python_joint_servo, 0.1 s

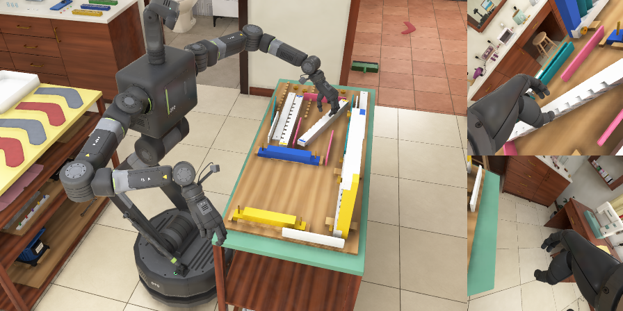R joints 62 77 -64 117 49 -72 67, 455 -389 140, 1 0 -100, 93 -37 0, 50, tips 15 14 124, 24 79 126, 6 80 126, -10 40 66, -21 39 59. L joints 83 75 -95 79 95 -39 -8, 516 504 97, 0 0 -100, -99 16 0, 37, tips 15 -21 124, 24 -73 126, 7 -73 125, -10 -40 66, -22 -39 59. Torso joints 301. Base. Camera 963 -1125 1171, -39 68 -63, 88 48 -3
right.servo_j([1.074, 1.346, -1.124, 2.046, 0.852, -1.255, 1.161])
right.gripper.move(0.050)
right.move_thumb(0.015, 0.014, 0.124)
right.move_index(0.024, 0.079, 0.126)
right.move_middle(0.006, 0.080, 0.126)
right.move_ring(-0.010, 0.040, 0.066)
right.move_little(-0.021, 0.039, 0.059)
left.servo_j([1.449, 1.317, -1.653, 1.386, 1.657, -0.689, -0.135])
left.gripper.move(0.037)
left.move_thumb(0.015, -0.021, 0.124)
left.move_index(0.024, -0.073, 0.126)
left.move_middle(0.007, -0.073, 0.125)
left.move_ring(-0.010, -0.040, 0.066)
left.move_little(-0.022, -0.039, 0.059)
torso.move(0.301)
base.move(0.000, 0.000, 0.000)

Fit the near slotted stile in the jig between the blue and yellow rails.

left.servo_j([1.434, 1.313, -1.656, 1.382, 1.657, -0.671, -0.135])
left.gripper.move(0.052)
left.move_thumb(0.015, -0.014, 0.124)
left.move_index(0.024, -0.080, 0.126)
left.move_middle(0.007, -0.081, 0.125)
left.move_ring(-0.010, -0.040, 0.065)
left.move_little(-0.021, -0.039, 0.059)
